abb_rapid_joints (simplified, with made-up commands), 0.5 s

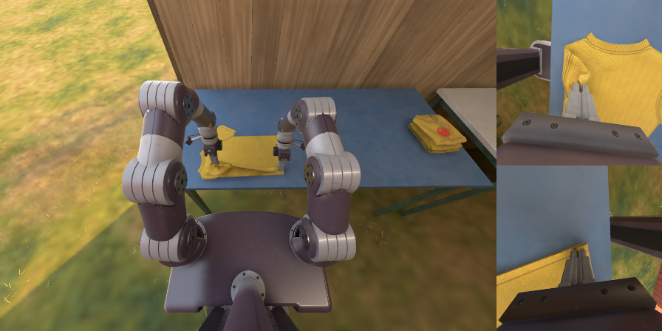R joints -3 47 24 77 2 55 -88, 418 -165 27, -41 0 -91, -91 0 41, 4. L joints -4 34 22 92 1 44 -87, 424 160 85, -22 0 -98, 98 0 -22, 4. Torso joints 700. Base. Head 0 60. Camera 10 0 759, 50 0 -87, 0 -100 0
T_ROB_R: MoveAbsJ [-3.1,47.4,24.4,77.2,1.6,54.7,-88.0], v10, fine, tool0;
T_ROB_R: g_MoveTo 3.9;
T_ROB_L: MoveAbsJ [-4.0,33.9,21.8,92.4,1.2,44.5,-87.2], v10, fine, tool0;
T_ROB_L: g_MoveTo 4.4;
Set_torso [699.7];
Set_base [0.0,0.0,0.0];
Set_head [0.0,60.0];

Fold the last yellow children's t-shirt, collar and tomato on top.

T_ROB_R: MoveAbsJ [-3.1,47.5,24.4,77.2,1.6,54.9,-88.0], v10, fine, tool0;
T_ROB_R: g_MoveTo 3.4;
T_ROB_L: MoveAbsJ [-3.5,44.3,18.9,82.2,1.3,51.2,-87.6], v100, fine, tool0;
T_ROB_L: g_MoveTo 5.7;
Set_base [0.1,0.0,0.0];
